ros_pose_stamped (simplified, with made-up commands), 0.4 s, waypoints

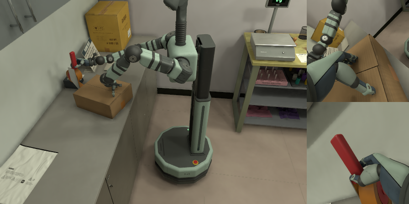R 786 -108 1059, 48 88 -1, 86 -47 19, 16, tips 11 24 104, 17 53 105, 6 51 105, -11 49 102. L 503 46 934, 0 -4 -100, 8 100 -4, 81, tips 13 12 102, 18 -89 104, 3 -88 105, -11 -90 102. Base. Camera 246 1331 1895, 0 -77 -64, -100 4 -4
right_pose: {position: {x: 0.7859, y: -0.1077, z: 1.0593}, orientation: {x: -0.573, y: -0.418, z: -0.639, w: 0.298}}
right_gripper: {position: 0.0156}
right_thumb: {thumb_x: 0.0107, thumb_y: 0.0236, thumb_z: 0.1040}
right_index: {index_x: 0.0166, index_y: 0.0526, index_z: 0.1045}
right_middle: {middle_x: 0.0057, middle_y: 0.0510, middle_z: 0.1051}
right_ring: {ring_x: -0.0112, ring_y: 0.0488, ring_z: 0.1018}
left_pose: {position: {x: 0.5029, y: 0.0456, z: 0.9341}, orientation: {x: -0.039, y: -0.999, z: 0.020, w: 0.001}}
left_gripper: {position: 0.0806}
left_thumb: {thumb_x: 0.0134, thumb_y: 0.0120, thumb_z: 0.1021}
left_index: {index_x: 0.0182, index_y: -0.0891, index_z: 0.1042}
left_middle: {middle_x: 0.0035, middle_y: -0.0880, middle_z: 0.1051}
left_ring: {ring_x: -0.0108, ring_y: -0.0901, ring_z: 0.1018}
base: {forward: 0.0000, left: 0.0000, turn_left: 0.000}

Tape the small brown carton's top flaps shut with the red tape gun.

right_pose: {position: {x: 0.7831, y: -0.1128, z: 1.0606}, orientation: {x: -0.631, y: -0.328, z: -0.584, w: 0.392}}
right_gripper: {position: 0.0005}
right_thumb: {thumb_x: 0.0175, thumb_y: 0.0707, thumb_z: 0.0729}
right_index: {index_x: 0.0165, index_y: 0.0280, index_z: 0.0924}
right_middle: {middle_x: 0.0043, middle_y: 0.0346, middle_z: 0.0967}
right_ring: {ring_x: -0.0101, ring_y: 0.0417, ring_z: 0.0989}
left_pose: {position: {x: 0.5024, y: 0.0465, z: 0.9248}, orientation: {x: -0.037, y: -0.999, z: 0.026, w: 0.005}}
left_gripper: {position: 0.0728}
left_thumb: {thumb_x: 0.0126, thumb_y: 0.0041, thumb_z: 0.1034}
left_index: {index_x: 0.0182, index_y: -0.0899, index_z: 0.1037}
left_middle: {middle_x: 0.0033, middle_y: -0.0862, middle_z: 0.1062}
left_ring: {ring_x: -0.0108, ring_y: -0.0899, ring_z: 0.1018}
base: {forward: 0.0000, left: -0.0001, turn_left: 0.000}
